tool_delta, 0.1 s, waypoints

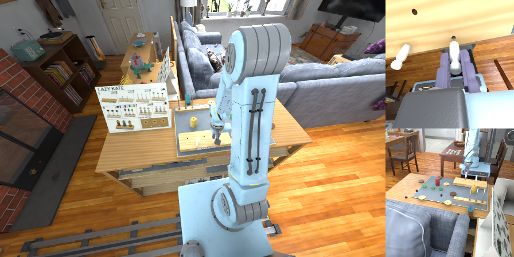R 124 602 415, 0 100 -1, 99 0 15, 15. Base. Head -10 52. Camera 715, 0 79 62, 100 0 0

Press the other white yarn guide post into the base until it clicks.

R500500508500500502493 B500501500 E499500
